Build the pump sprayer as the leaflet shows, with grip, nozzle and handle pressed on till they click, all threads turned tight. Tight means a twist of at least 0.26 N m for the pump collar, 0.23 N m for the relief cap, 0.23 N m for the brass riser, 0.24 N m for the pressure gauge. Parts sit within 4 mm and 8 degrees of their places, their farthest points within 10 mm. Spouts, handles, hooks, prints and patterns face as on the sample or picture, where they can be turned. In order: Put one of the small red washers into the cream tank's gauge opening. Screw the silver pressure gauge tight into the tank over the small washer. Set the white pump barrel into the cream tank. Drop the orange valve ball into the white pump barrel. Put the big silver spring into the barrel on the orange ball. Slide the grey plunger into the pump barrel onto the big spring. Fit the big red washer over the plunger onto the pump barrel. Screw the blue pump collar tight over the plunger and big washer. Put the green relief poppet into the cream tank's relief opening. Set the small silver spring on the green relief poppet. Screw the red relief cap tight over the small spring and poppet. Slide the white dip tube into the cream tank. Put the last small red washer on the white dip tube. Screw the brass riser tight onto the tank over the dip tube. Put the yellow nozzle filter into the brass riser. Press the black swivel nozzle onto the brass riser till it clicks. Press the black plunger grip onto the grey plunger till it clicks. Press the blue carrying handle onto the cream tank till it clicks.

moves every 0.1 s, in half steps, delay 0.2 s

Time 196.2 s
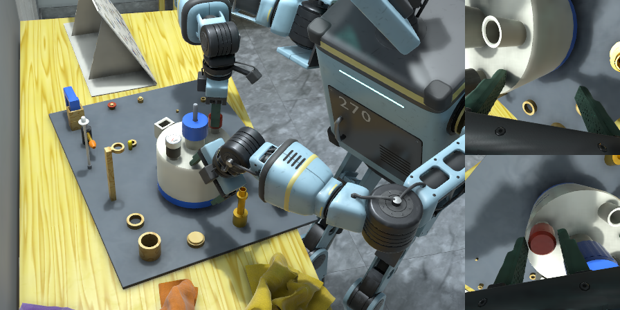C542 R503730537499600500508500400040e482678612 L498744499465584542552555434090e584700436

R498502500500390500500
R500502502500390500500
R498500500500390500500e500496502
R498500500500390500500
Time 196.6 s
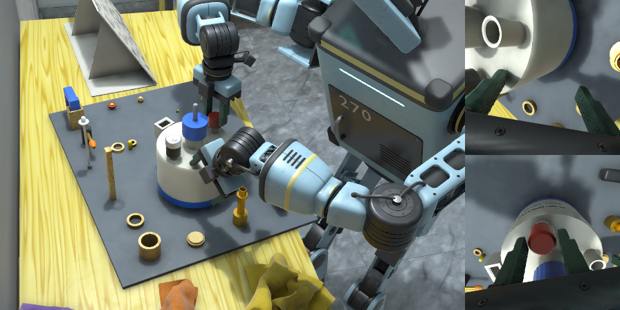C542 R503730537500600500579500439040e482679611 L498744499465584542552555434090e584700436

R500500500500398500500
R500502500500436500500
R498500500500478500500
hold
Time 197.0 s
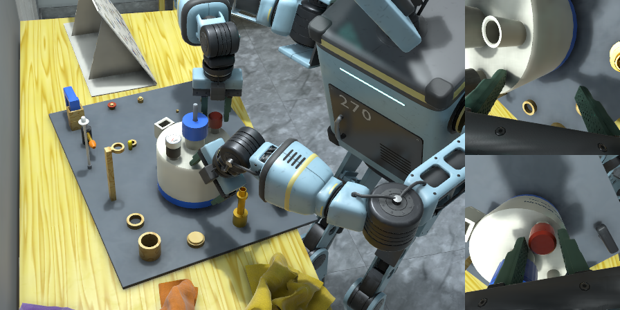C542 R503730537499600500599501511040e482679611 L498744499465584542552555434090e584700436

R500500500500500500488
hold
hold
R498500500500502500491
